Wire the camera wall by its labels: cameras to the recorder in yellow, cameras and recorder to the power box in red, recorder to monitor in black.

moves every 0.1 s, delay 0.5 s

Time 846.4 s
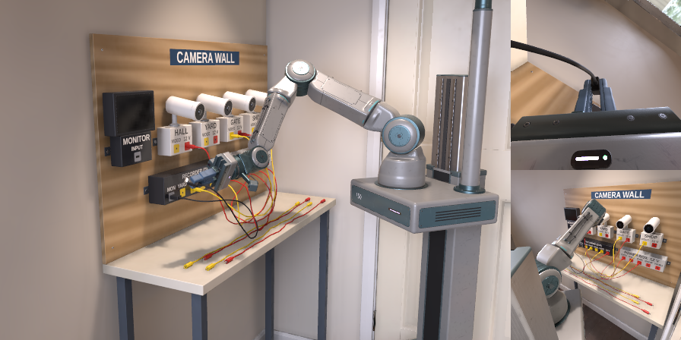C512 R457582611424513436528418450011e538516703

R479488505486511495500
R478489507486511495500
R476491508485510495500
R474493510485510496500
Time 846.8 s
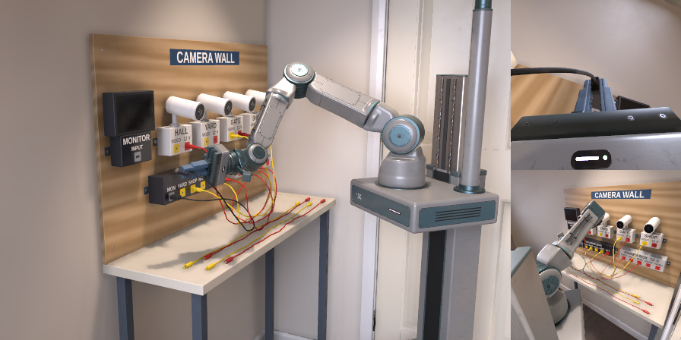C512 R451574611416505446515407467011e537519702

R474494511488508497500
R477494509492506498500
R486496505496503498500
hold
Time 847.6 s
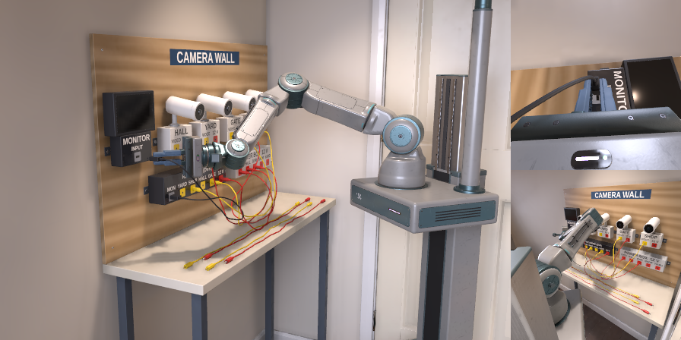C512 R432568617406500467500400500011e532526699

hold
R493500507500501500500
R486501513500502500500
R485501513500502500500
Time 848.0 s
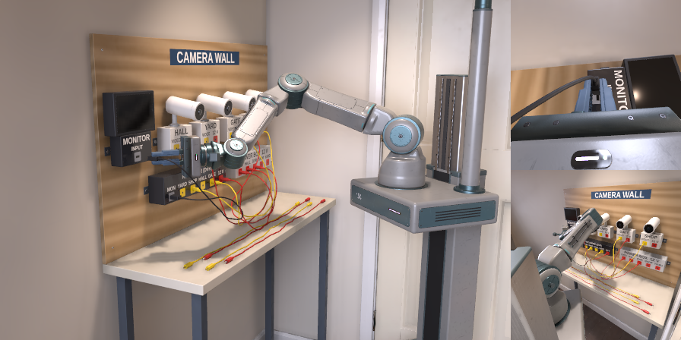C512 R431568617406500467500400500011e532526699

R488500508500502500500
R491499505
R492499504
R493500504
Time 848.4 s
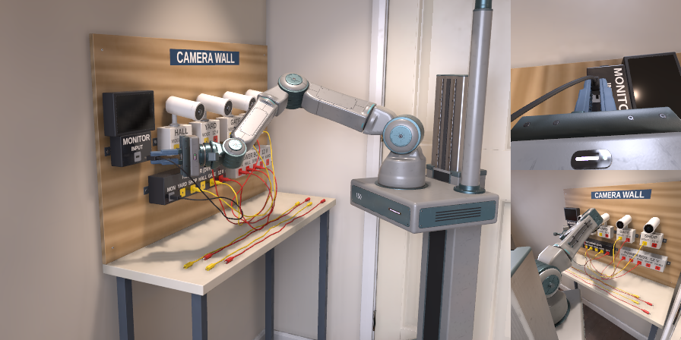C512 R429568620405500468500400500011e532527699

R492500504
R488500507
R485500509
R485500510
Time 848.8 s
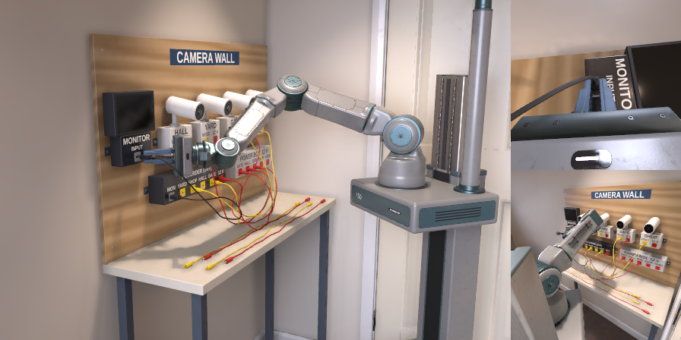C512 R424568623405500470500400500011e532528699

R485500510
R485500511
hold
R486500510
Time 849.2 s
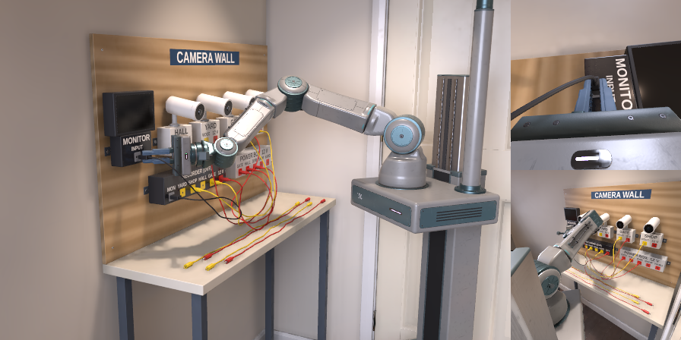C512 R424568622405500468500400500011e532529699

R492500506
R499500501
R500500500
R500500499
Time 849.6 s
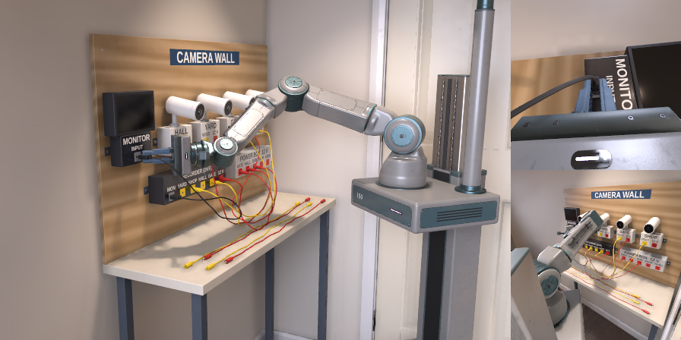C512 R424568622405501467499400500011e532529700

R499500499
R499500498
R499500498
R500500498
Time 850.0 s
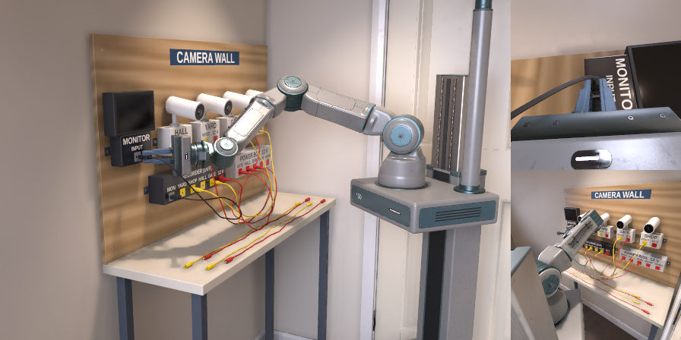C512 R424568623405500469500400500011e532528699

hold
hold
R501499499
R502499498
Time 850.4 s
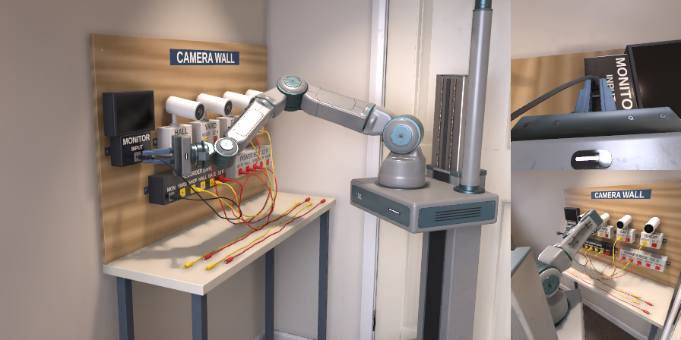C512 R424568622405500470500400500011e531528698

hold
R500500501
hold
hold
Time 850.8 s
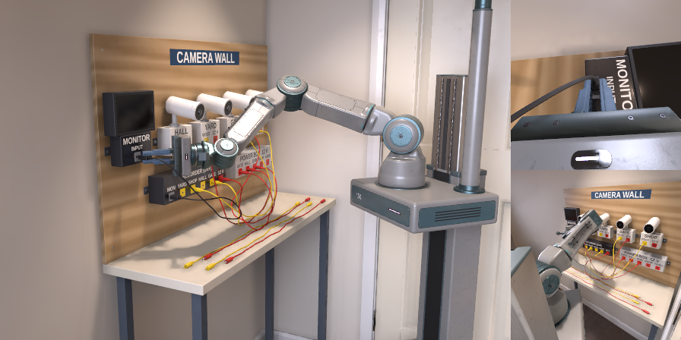C512 R424568622405500470500400500011e531528698

hold
R498500502
R496500503
R494500504
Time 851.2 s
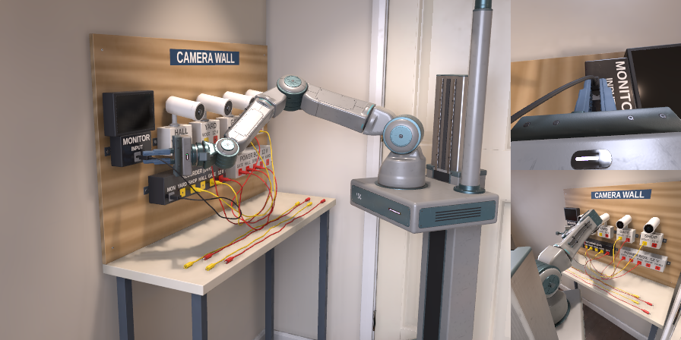C512 R425568621405500470500400500011e531528698

R493500504
R493500505
R493500505
R493500505
R493500505
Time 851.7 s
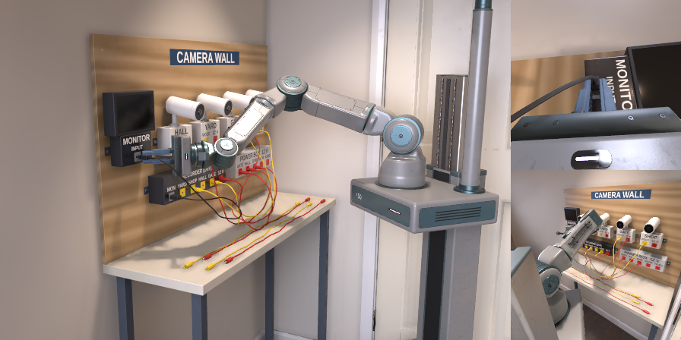C512 R424568622405500470500400500011e531529698

hold
hold
R491500507
R488500508
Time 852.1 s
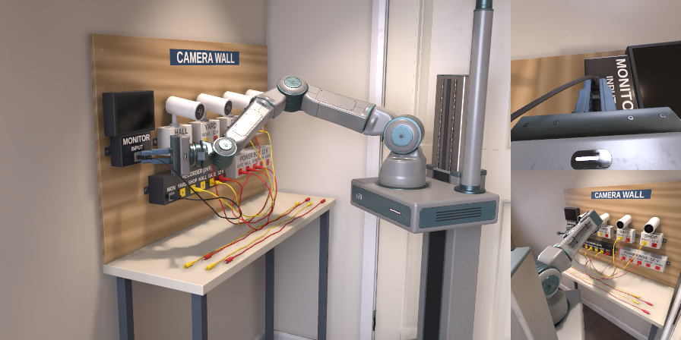C512 R423568622405500469500400500011e531529698

R488500508
hold
hold
hold
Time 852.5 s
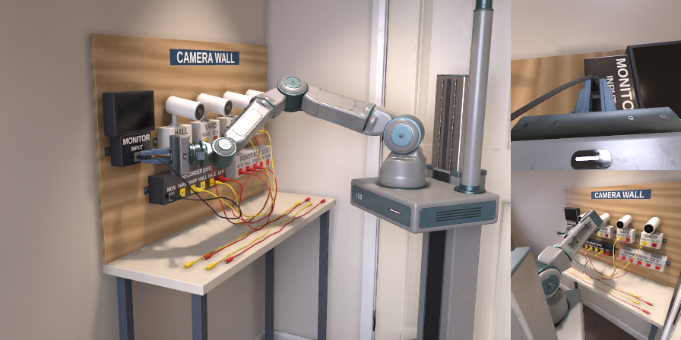C512 R423568622405500469500400500011e531529699

R493500506
R497500503
R501500501
R502500501
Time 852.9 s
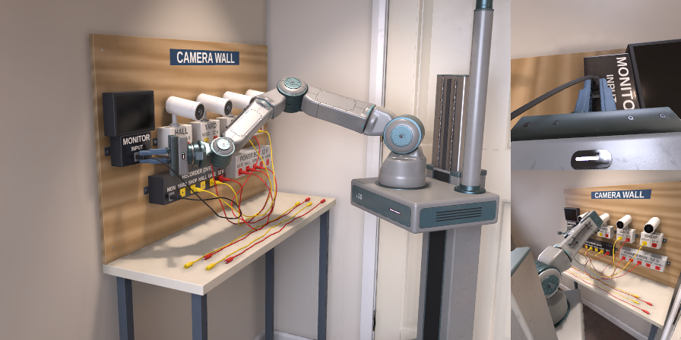C512 R422568623405500468500400500011e531530699

R502500501
hold
R501500501
R502500501500501500518
hold
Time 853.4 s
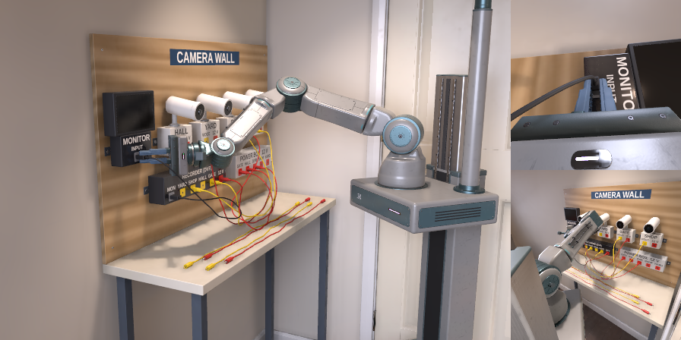C512 R422568623405500469500400500011e531529699

hold
R500499500
hold
hold
hold
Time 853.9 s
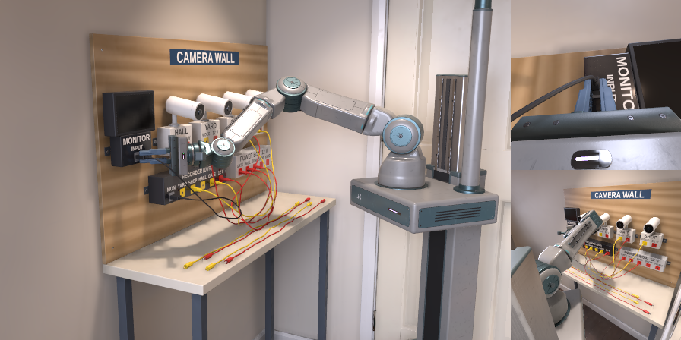C512 R422568623405500470500400500027e531529698

R500500501
hold
R503500501
R517499504e506495511
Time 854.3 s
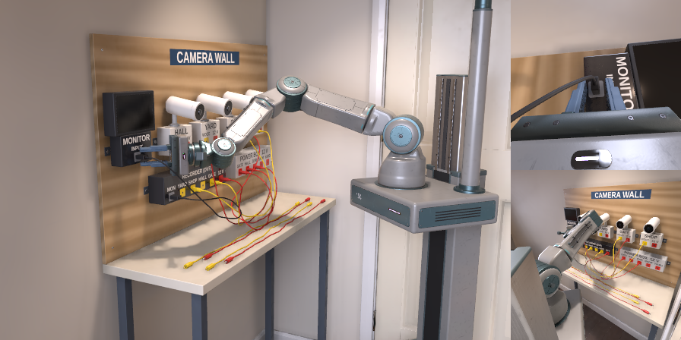C512 R422568623405500470500400500029e531529698

R533498507501499500500
R541498501506497501500
R541499491512494502500
R537501484516492502500
R533502482516491502500
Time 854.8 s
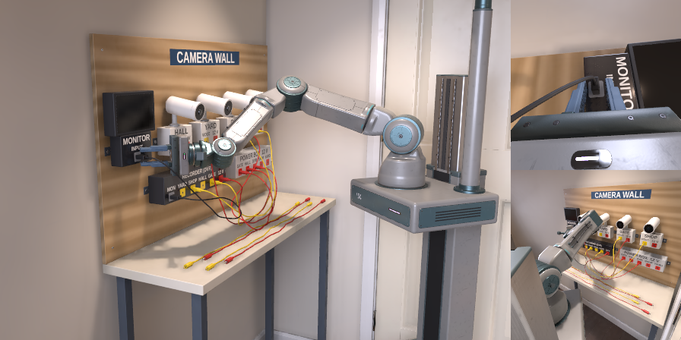C512 R424568623405500470500400500029e532528700

R531502482516491502500
R529503483517491501500
R528504483517492501500
R526507483516492502500
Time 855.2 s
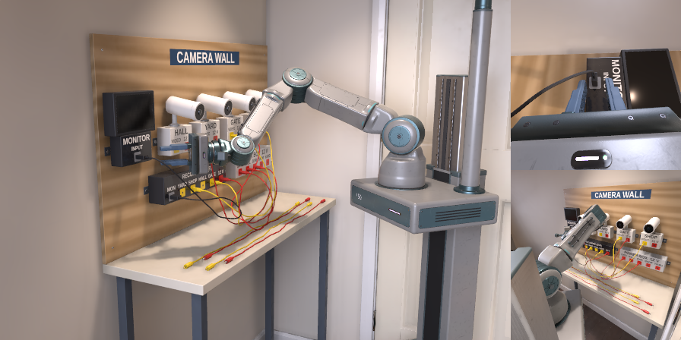C512 R440567622407502464502401488029e538518703

R524510482516491502500
R521514483516491502500
R518517483516492502500
R515520484516492501500
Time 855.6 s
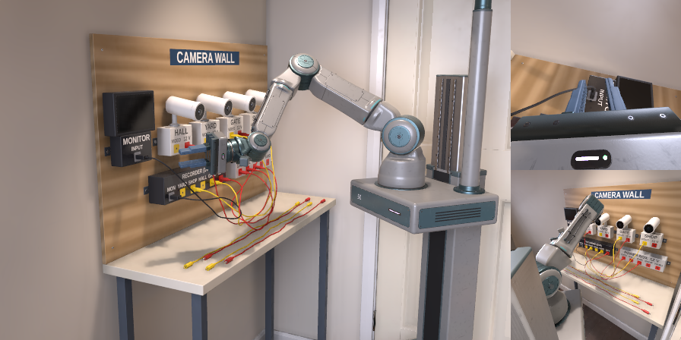C512 R452568615411509455507406467029e541510700

R511523485517492501500
R508524486517491502500
R506526487516491502500
R504527489516492501500
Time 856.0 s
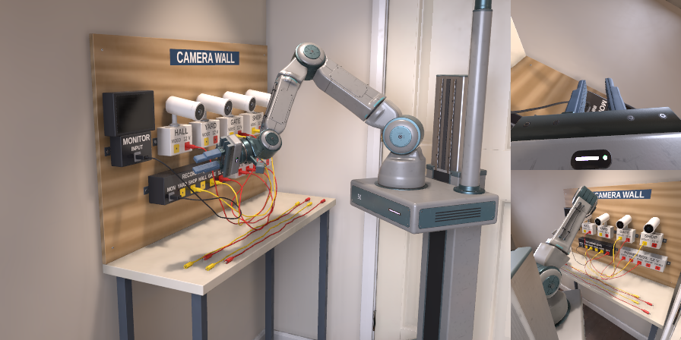C512 R464573607418519447517418445029e544501692

R502528491516492501500
R500529492516492502500
R498530495517492502500
R496530498517492502500
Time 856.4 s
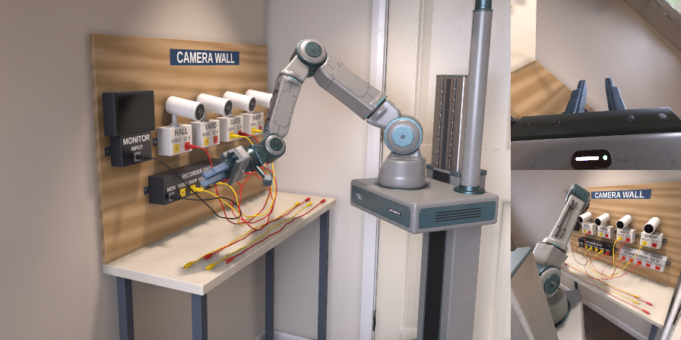C512 R468583601424531443527435429029e543501684

R494531501516492502500
R492532503516492501500
R490532505517491501500
R489532507517491502500
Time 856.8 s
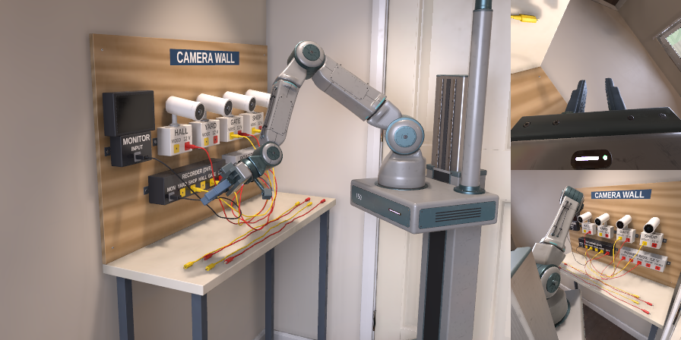C512 R469596597430543443538454420029e541503675

R487533509516492502500
R486534509515493502500
R487533508512494501500
R488529507508496501500
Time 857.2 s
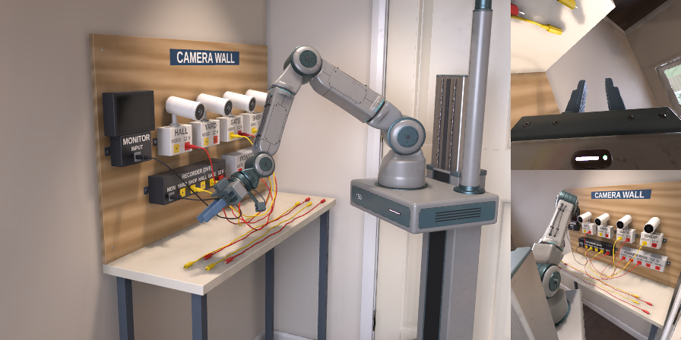C512 R465609597436555446549475416029e537508668

R493517505
hold
hold
R500500500
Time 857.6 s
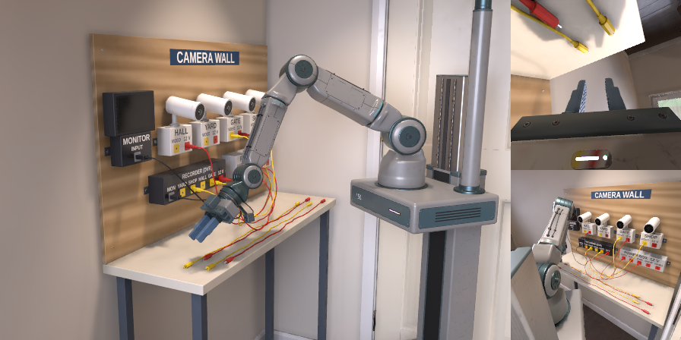C512 R460624601440565453560496420029e533516662

hold
R499505499
R496514497
R495519497
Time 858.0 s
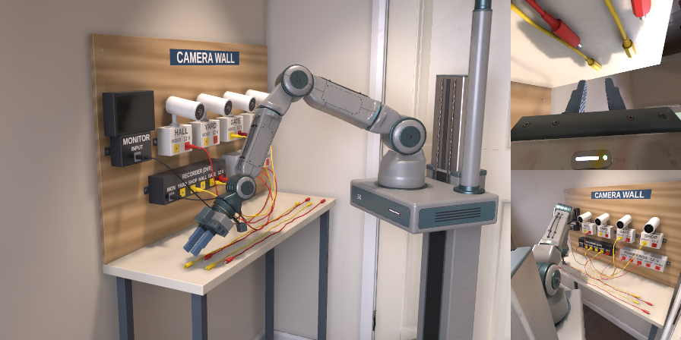C512 R457630603441567454561500421029e532519661

R497518498
R500512499
hold
hold
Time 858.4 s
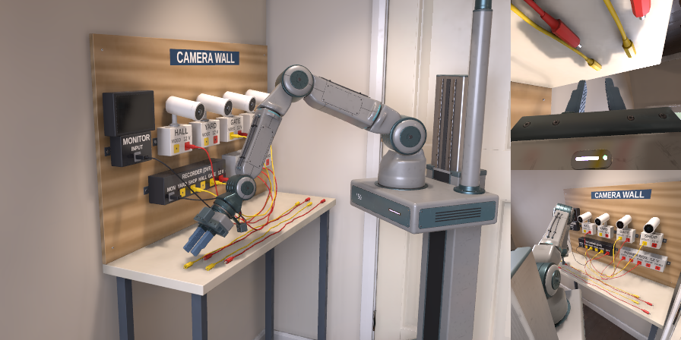C512 R457631602441567454561500421029e531522660

R500499501500500500471
hold
R500500500
hold
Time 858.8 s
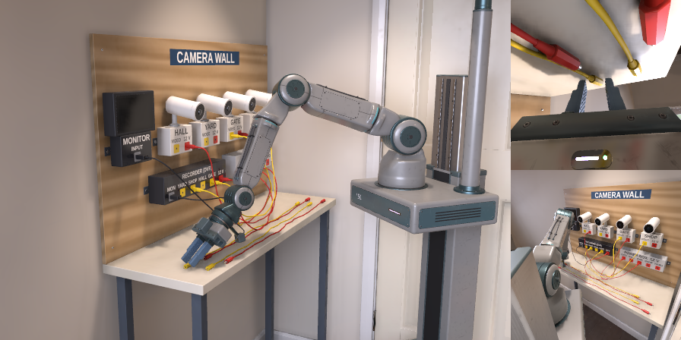C512 R456638601441567454561500421029e529527659

hold
hold
R500483500501501499500
R501466501503502499500
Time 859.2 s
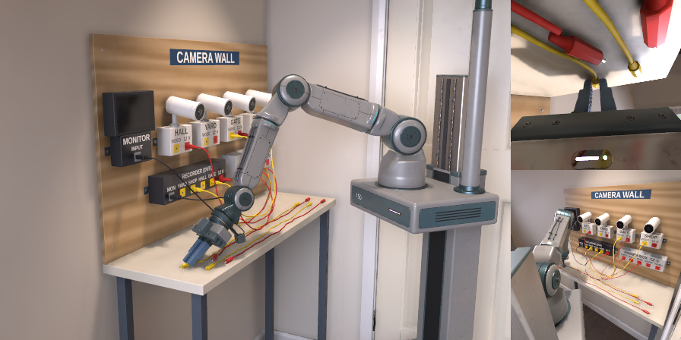C512 R456638602441567454561500421011e529526659

R502458503507506498500
R505460505511510496500
R506461505513512495500
R508462506513513495500
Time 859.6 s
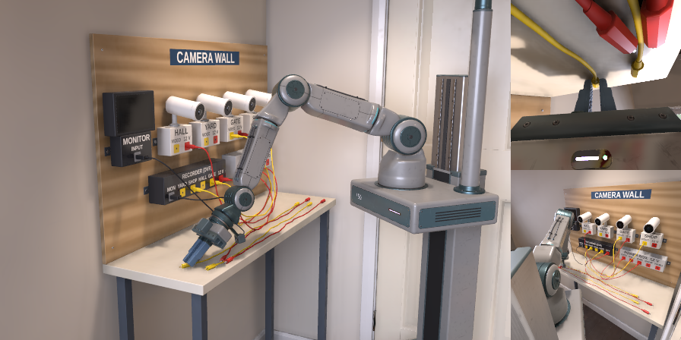C512 R456638602441567455561500421011e530524659

R507463507513513496500
R507464507513514496500
R508464508512514497500
R509464510512514497500
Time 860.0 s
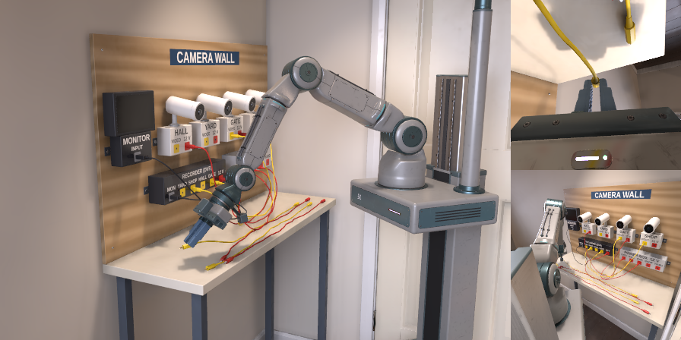C512 R457620603440574468553507416011e543506643

R509465514512515498500
R509467516512515499500
R510467520512514500500
R510468524513514501500
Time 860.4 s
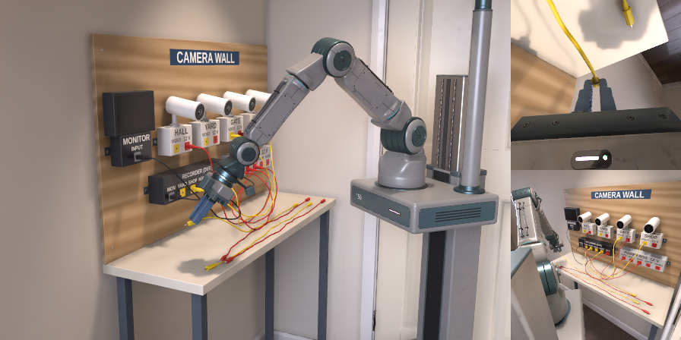C512 R461605606442581494537519409011e562499621

R510469528513515502500
R510470530512514503500
R507471534512513504500
R502473538513513506500
